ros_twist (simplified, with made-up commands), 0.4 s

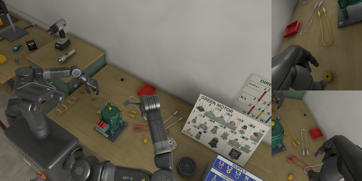R 423 -251 351, 0 0 -100, 82 57 0, 20, tips 15 22 124, 15 71 125, 7 44 74, -10 40 66, -21 39 60. L 530 224 60, 0 0 -100, -49 87 0, 22, tips 15 -21 125, 15 -73 126, 6 -43 74, -10 -40 66, -21 -39 60. Base. Camera -146 -537 1225, 57 34 -75, 56 -83 5

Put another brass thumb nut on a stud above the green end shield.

right_twist: {linear: {x: -0.001, y: -0.001, z: 0.000}, angular: {x: 0.00, y: 0.00, z: 0.00}}
right_gripper: {position: 0.020}
right_thumb: {thumb_x: 0.000, thumb_y: 0.000, thumb_z: 0.000}
right_index: {index_x: 0.000, index_y: 0.000, index_z: 0.000}
right_middle: {middle_x: 0.000, middle_y: 0.000, middle_z: 0.000}
right_ring: {ring_x: 0.000, ring_y: 0.000, ring_z: 0.000}
right_little: {little_x: 0.000, little_y: 0.000, little_z: 0.000}
left_twist: {linear: {x: -0.008, y: 0.004, z: -0.095}, angular: {x: -0.02, y: 0.01, z: 0.02}}
left_gripper: {position: 0.022}
left_thumb: {thumb_x: 0.000, thumb_y: 0.000, thumb_z: 0.000}
left_index: {index_x: 0.000, index_y: 0.000, index_z: 0.000}
left_middle: {middle_x: 0.000, middle_y: 0.000, middle_z: 0.000}
left_ring: {ring_x: 0.000, ring_y: 0.000, ring_z: 0.000}
left_little: {little_x: 0.000, little_y: 0.000, little_z: 0.000}
cmd_vel: {linear: {x: 0.000, y: 0.000}, angular: {z: 0.000}}
